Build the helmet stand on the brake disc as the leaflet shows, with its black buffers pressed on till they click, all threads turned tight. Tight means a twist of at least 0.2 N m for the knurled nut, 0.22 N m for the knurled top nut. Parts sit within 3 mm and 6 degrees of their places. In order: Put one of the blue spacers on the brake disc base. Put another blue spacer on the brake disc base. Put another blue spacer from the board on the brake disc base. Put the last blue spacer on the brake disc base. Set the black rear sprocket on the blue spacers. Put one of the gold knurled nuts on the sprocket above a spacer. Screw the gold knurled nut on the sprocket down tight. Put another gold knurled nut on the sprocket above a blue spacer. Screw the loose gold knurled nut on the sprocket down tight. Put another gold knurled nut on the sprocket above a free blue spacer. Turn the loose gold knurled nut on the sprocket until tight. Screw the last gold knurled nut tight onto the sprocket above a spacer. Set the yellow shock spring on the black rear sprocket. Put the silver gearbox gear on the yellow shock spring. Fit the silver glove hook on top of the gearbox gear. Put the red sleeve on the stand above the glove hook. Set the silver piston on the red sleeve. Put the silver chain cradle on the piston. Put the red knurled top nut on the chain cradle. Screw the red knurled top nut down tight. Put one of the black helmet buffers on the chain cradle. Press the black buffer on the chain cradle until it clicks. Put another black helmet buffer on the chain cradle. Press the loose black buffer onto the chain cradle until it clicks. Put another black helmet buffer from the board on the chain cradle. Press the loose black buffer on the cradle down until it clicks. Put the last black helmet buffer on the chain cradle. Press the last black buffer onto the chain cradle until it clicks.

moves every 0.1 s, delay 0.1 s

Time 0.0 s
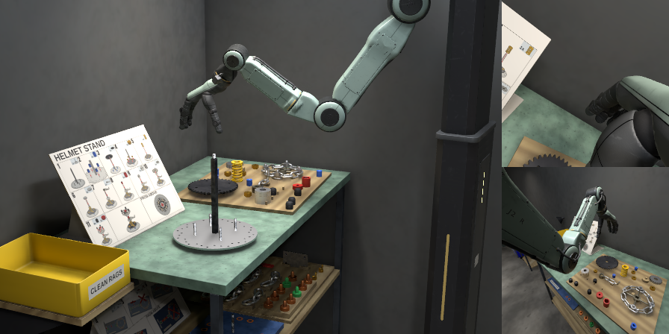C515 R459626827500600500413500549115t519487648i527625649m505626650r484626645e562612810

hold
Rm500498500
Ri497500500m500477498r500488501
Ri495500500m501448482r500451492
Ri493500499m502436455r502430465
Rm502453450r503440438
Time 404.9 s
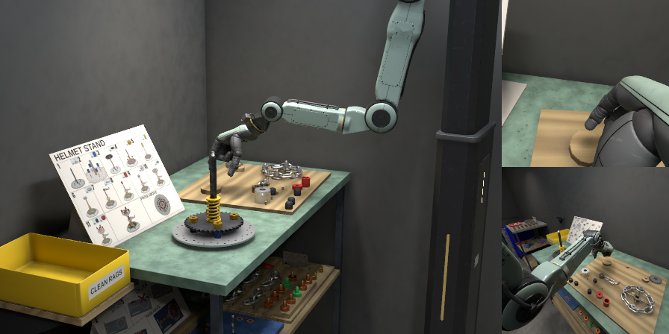C515 R476661828470592474430497571045t520512648i519601650m508552590r487548580e601613807

R506505545501519500500
R506505545501519500500
R505505545500519500500
R504505545501519500500
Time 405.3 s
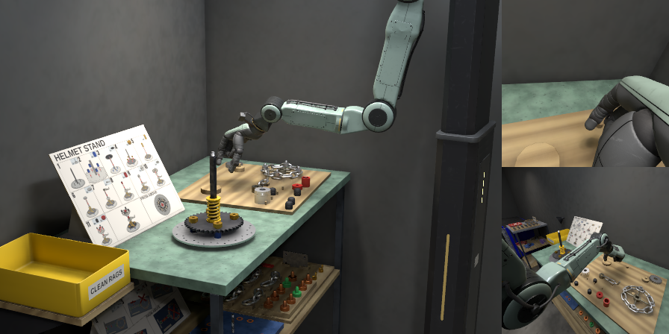C515 R478663848464592483453497588046t520512648i519601650m508552590r487548580e600613809

R504505545501519500500
R505506544501518500500
R504505544501518500500
R504505544501519500500
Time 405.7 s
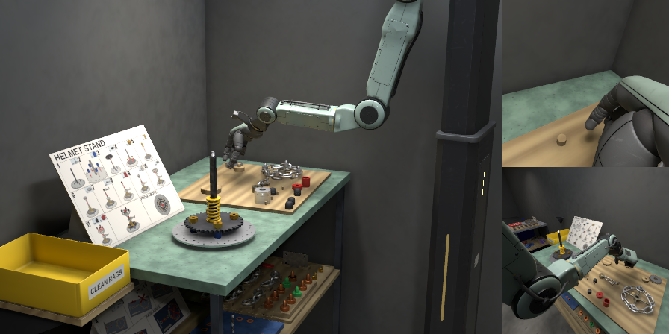C515 R480665868460591494479497598046t520512648i519601650m508552590r487548580e595611812

R504505544501519500500
R504505543500519500500
R504505543500519500500
R504505543500518500500
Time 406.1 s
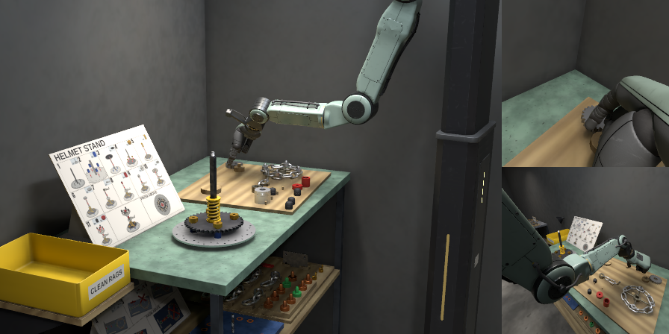C515 R482667888459591505507497600046t520512648i519601650m508552590r487548580e586608818

R505505542500518501500
R505506541500518501500
R504510536500516500500
R503514528501513500500
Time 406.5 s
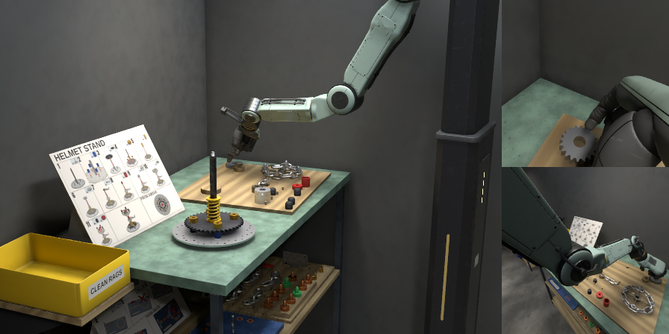C515 R484670907461591515533498594046t520512648i519601650m508552590r487548580e576602826

R502513517501508500500
R501506507
hold
hold
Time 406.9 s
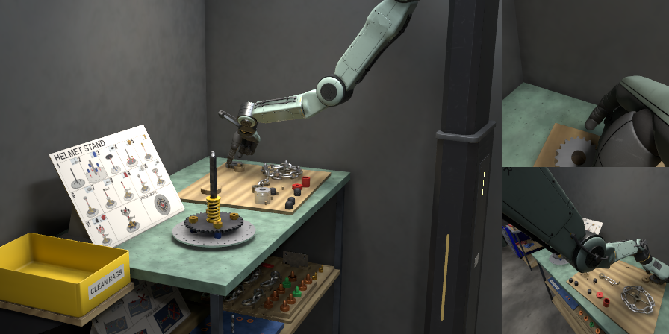C515 R485675913462590520542498591046t520512648i519601650m508552590r487548580e568597832

hold
hold
R499506499t500504500i501498500
R499512499t500507500i501495500
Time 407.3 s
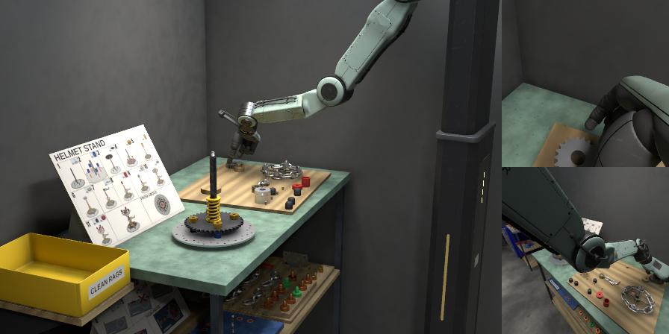C515 R485675913462590520542498591045t520512648i519601650m508552590r487548580e568597832

R499513499i500492500
R500510499t500505500i500490500
R500505500t500499500i500495500
Rt500508499i501492499m500500499r500500499
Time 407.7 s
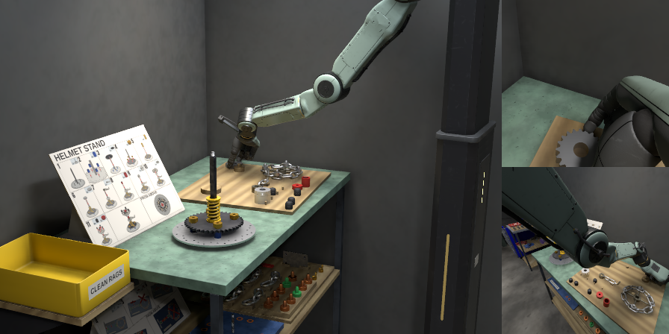C515 R485679913462590520542498591037t520517648i519594650m508552590r487548580e565595834

Rt501519498i502484498m500500496r500500496
R500502499t501528495i503477495
Ri503477496m500500496r500500496
Rt501528495i503475495m500500496r500500497
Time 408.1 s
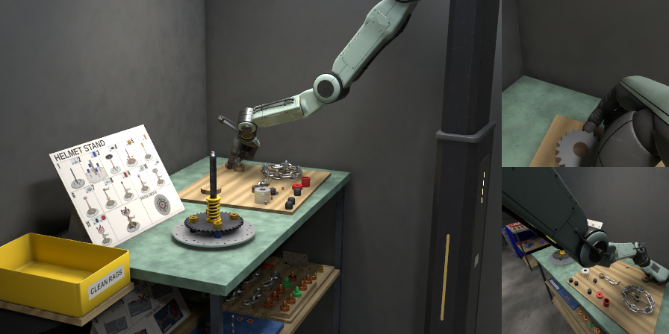C515 R485679913462590520542498591035t520518648i520593650m508552586r487548576e565595834

Rt501527495m500500496r500500497
Rm500500496r500501497
hold
Rm500500496r500501497
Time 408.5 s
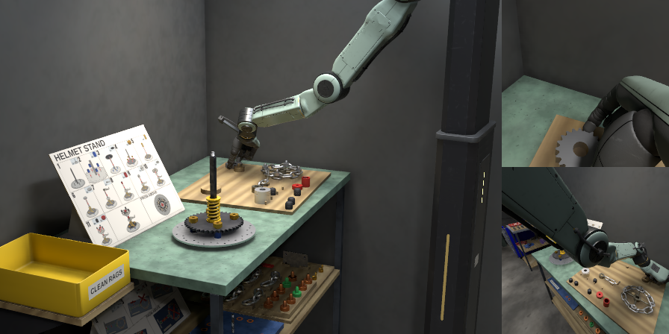C515 R485679913462590520542498591035t520519648i520593650m508552581r487549572e565595834

hold
Rm500501497r500501497
hold
R501494500
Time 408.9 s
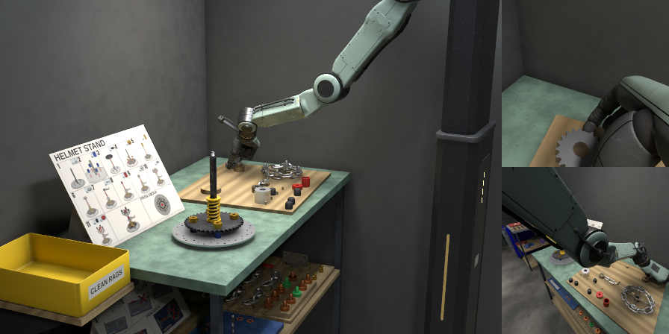C515 R485679913462590520542498591035t520519648i520593650m508553577r487550569e565595834

R501481499m500501499r500501499
R498470491500499500500
R498469477500497500500
R498473467500495500500
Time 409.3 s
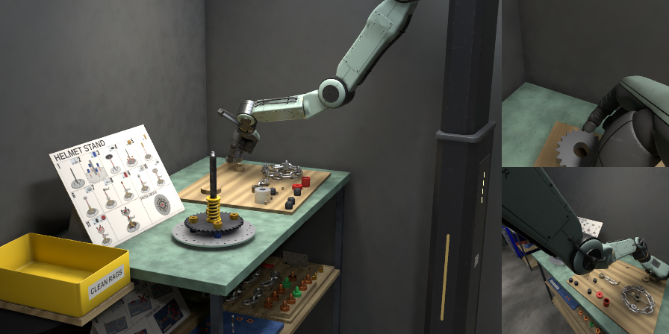C515 R484671910462591519541498591036t519519648i520593650m508554576r487551568e569598831

R497476460500494500500
R496478455500493500500
R496480452500493500500
R497481451500493501500
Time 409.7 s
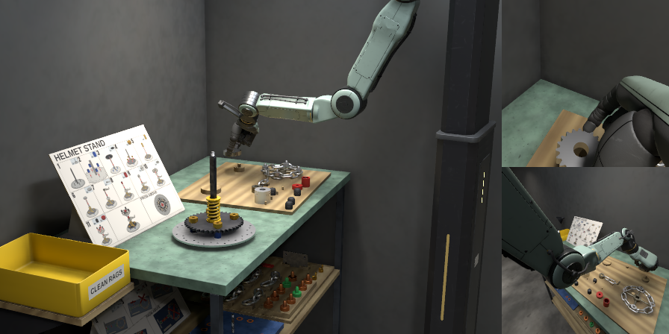C515 R483661891461591515532498595036t519519648i520593650m508554576r487551568e578605821

R497481450500493501500
R497481450500493500500
R497481451500492500500
R497482451500492500500
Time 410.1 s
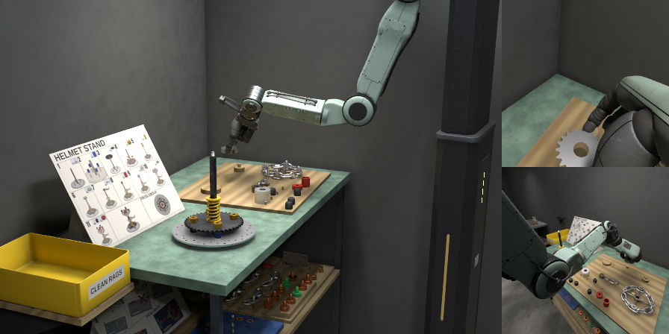C515 R482653869459591512523498597036t519519648i520593650m508554576r487551568e585609813

R497483450499493500500
R496482450499493500500
R496482450500493500500
R497483450500493500500
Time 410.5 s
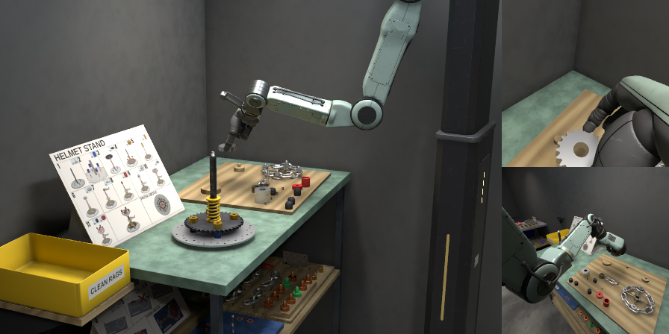C515 R481645848458590507512498599036t519519648i520593650m508554576r487551568e590610807

R497483450499493500500t504527495
R497482450499493500500
R496482450500494500500
R496482450500494500500
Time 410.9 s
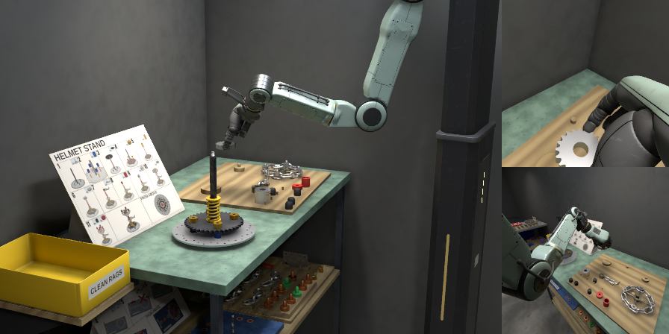C515 R480638826458591503503498600036t520519648i520593650m508554576r487551568e591610802

R496482449499493500500
R496482450499493500500
R496482450500493500500
R496482450500493500500
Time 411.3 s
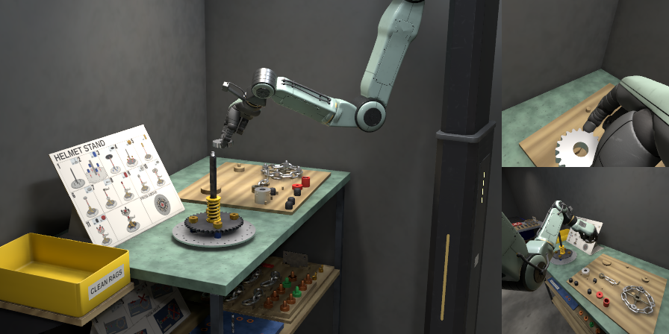C515 R479631804457590499493497600036t520519649i520593650m508554576r487551568e588609797

R496482449499493500500
R496482450499493500500
R496483450499493500500
R496483450499493500500
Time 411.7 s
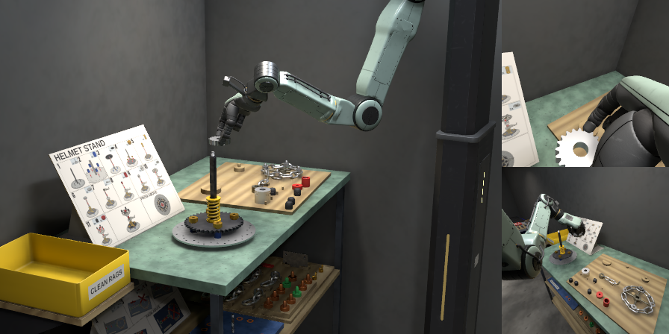C515 R477623781458591495483497598036t520519649i520593650m508554576r487551568e583607789

R497484450500493500500
R497485450500493500500
R497486450499493500500
R497489451499493500500
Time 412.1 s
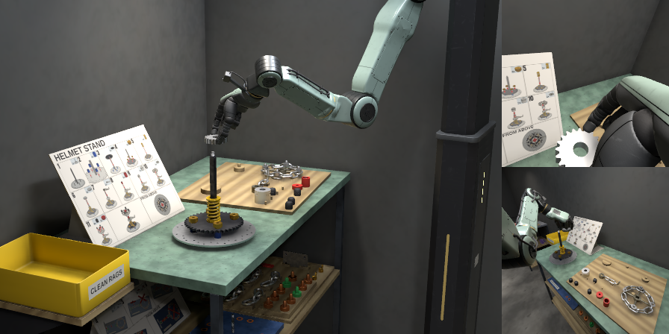C515 R476617759458590491473497596036t520519649i520593650m508554576r487551568e578603780

R497498460499494500500
R498505472499495500500
R499505486
hold
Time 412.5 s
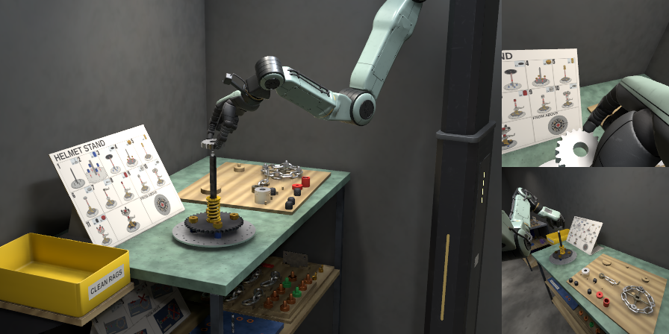C515 R475617743460591487465498594036t520519649i520593650m508554576r487551568e575599772

hold
R501499501
hold
hold
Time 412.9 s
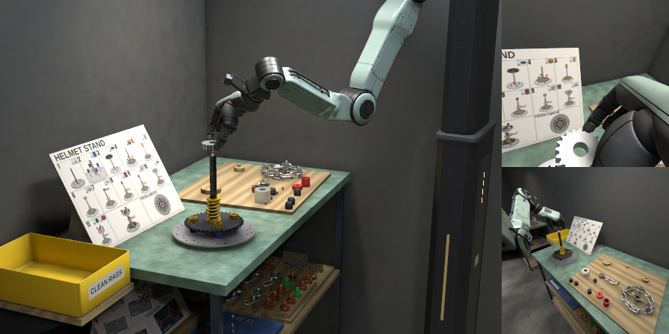C515 R474617743460590487465498594036t520519649i520593650m508554576r487551568e575599772

R500504500
R500510499
R500512500
R500512500
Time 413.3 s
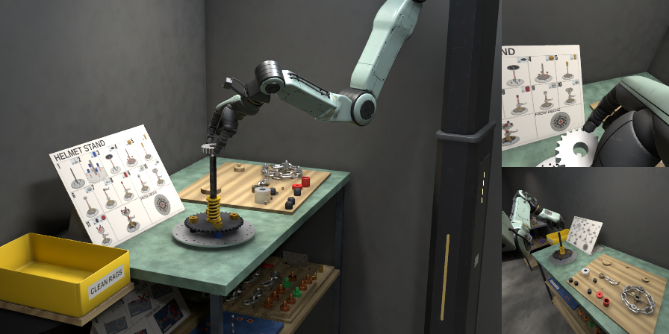C515 R474620742460590487465498594036t520519649i520593650m508554576r487551568e576599772

R500512500
R501513500
R501518500
R501523501
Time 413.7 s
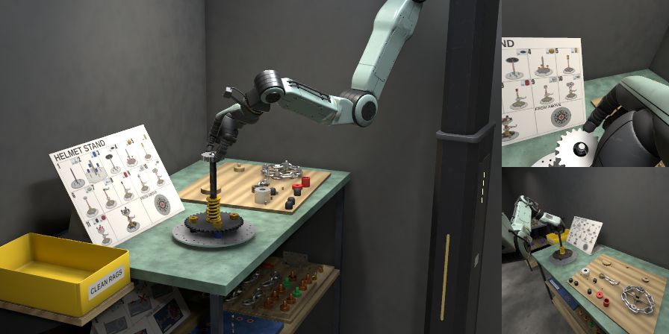C515 R474626742460590487465498594036t520519649i520593650m508554576r487551568e577600773

R500530501
R500536500
R501539500
R501538500t502521497i502481497
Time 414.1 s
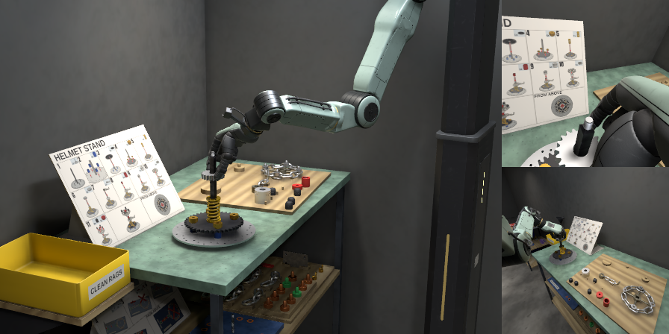C515 R474641742460591487465498594036t520519649i520593650m508554576r487551568e579602774

R501532500t500507499i500493499
R501523500t500499500i500501500
R501511500
Ri501500500
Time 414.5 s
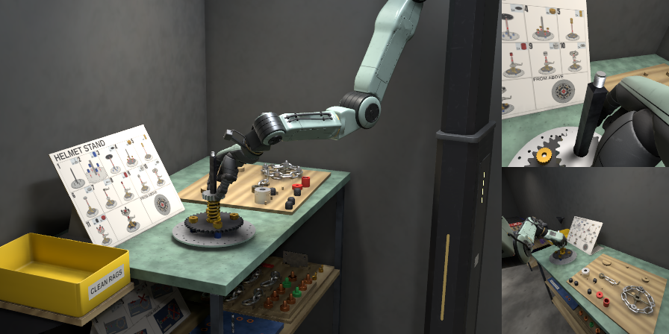C515 R474654742459590487465498594038t520517649i520595650m508554576r487551568e580602775

Rt500499500i500501500
R500500501t500497500i500502500
Rt500494500i500506500m500499504r500499503
Ri500505500m500500507r500498507
Rt500498500m500500507r500497508
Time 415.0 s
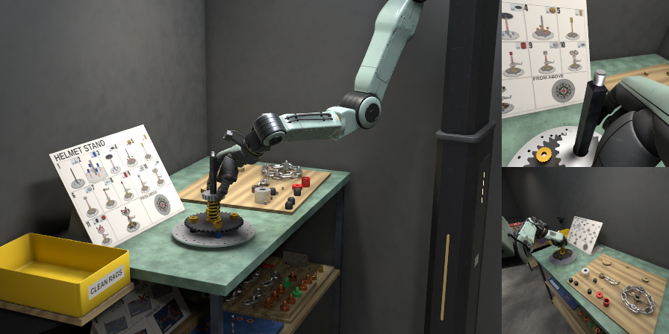C515 R474654742459590487465498594043t520514649i520598650m508554577r487551568e580602775

R503494503t499506500i499495500m500499510r500498509
R508484509t499510500i499491500
R514480521t500511500i500489500
R520485535t500506500i501495500m499500500
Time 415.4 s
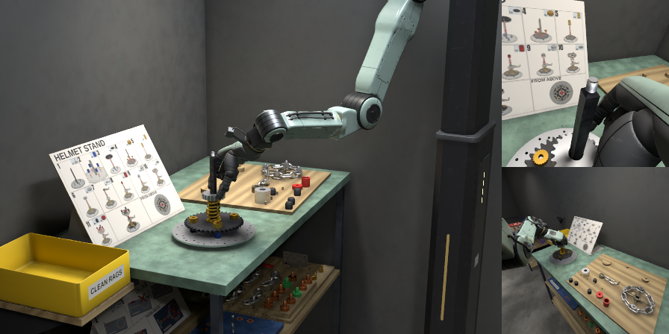C515 R476651744459590487465498594039t519516649i519596650m508552588r487548579e582604777

R522494545499500499500t500499500i500499500m499500500
R519503549t499500500i500498500
R516509550t500502500i500496500
R515513550501501500500t501513498i501487498m501500498r500501498
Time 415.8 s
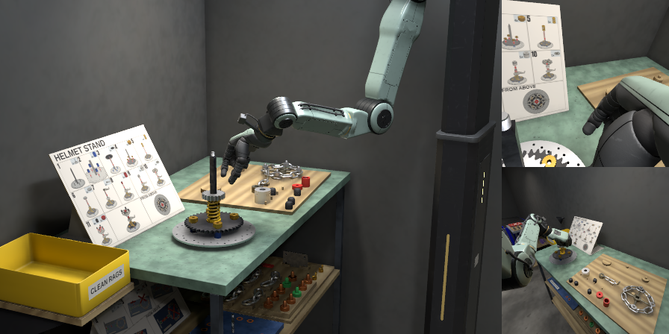C515 R484647762460591485465500594032t519520649i520591650m507552589r487548580e593610789

R514513550t501502500i500499500m501500500r500501500
R514513549t500499500r500500501
R514513549501501501500i499506501
R514513550
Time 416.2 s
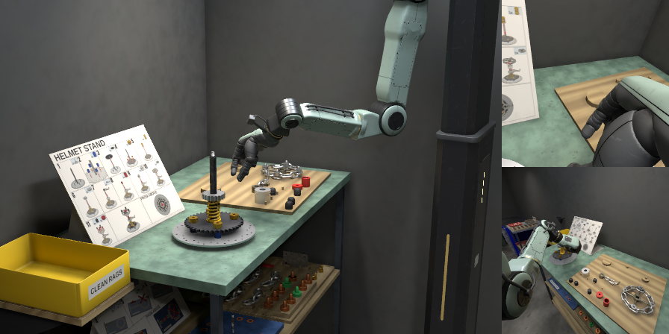C515 R491653783461591486465500594025t520526648i520586650m508552589r487549579e606613799

R514513549501502500500
R514514549502502500500
R514513549
R515513549
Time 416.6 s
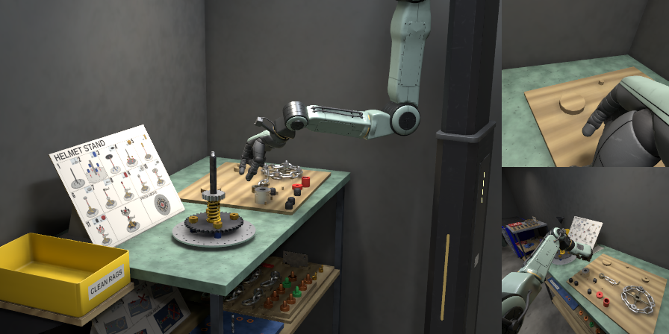C515 R497659805460591487467498594027t519524648i520589650m508552589r487548580e617614804

R515515548501502500500
R515518547
R513521541
R509523530
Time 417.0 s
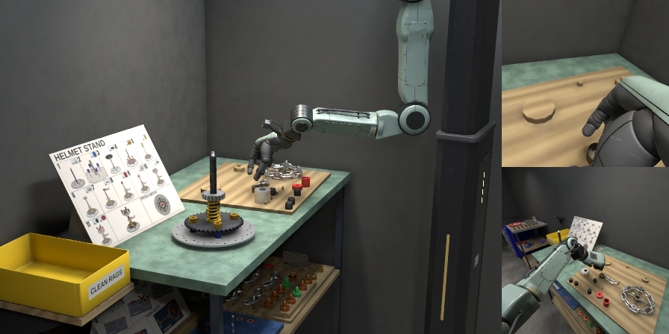C515 R503665827460591488468498595027t519524648i520589650m508552589r487548580e625614804

R505519518501502500500
R502510507
hold
R500500499501500500500
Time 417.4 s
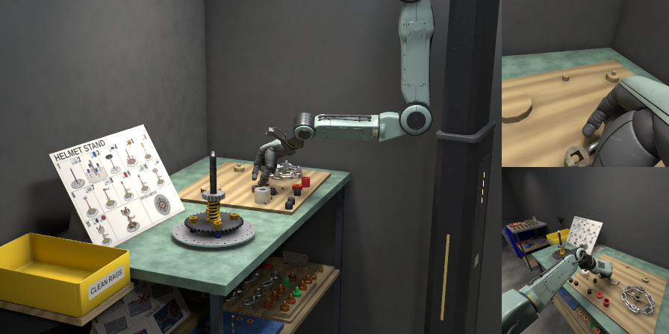C515 R506673836460591489469498595027t519524648i520589650m508552589r487548580e627614803

R500500500
hold
R499503500
R499510499
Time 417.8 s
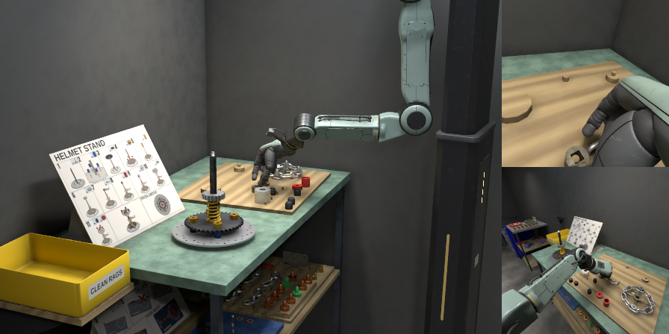C515 R506673836460591490469497595027t519524648i520589650m508552589r487548580e627614803

R499515498t500503500i500497500
R500515499t500505500i500495500
R500511500i500495500
R500505500t500504500i500495500
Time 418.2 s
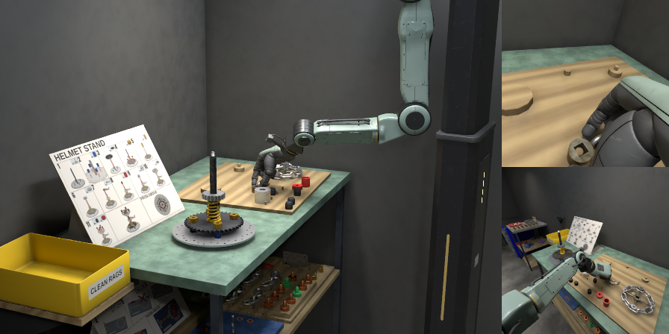C515 R506678835460591490469497595024t520526648i520586650m508552589r487548580e626614803

Rt500503500i501495500
Rt500503500i501495500
Rt499504500i500498500
Ri499500500
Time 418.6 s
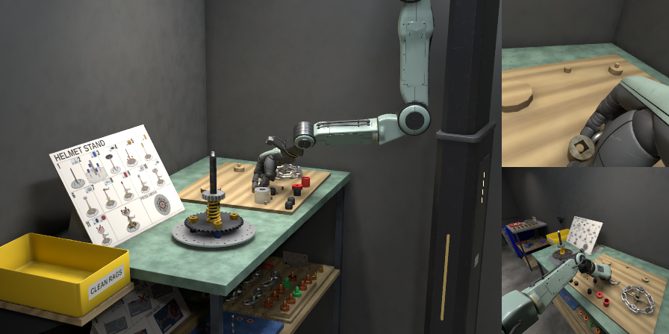C515 R506679835460591490469497595018t520530649i520581650m508552589r487548580e626614803

Rt500505499i501493498r500500499
Rt502520494i504477493m500500497r500500497
Rt503534488i506464486m500500496r500500496
Rt504538485i507461483
